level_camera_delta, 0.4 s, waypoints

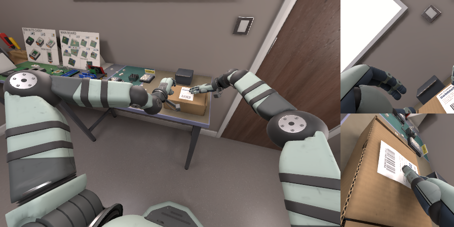R 176 399 509, -4 100 4, -69 -6 72, 24, tips 47 87 63, 22 119 83, 4 129 85, -15 122 81. L 13 314 489, 30 67 68, -12 73 -67, 22, tips 13 -22 105, 19 -56 105, 5 -57 105, -8 -34 56. Base. Head 16 45. Camera 1258, 0 71 70, 100 0 0

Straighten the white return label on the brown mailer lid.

R475510510497501499483t501500500i500500499m498489510r500499500 L450470550491516504501t500501500i500500500m500500500r500500499 B500500500
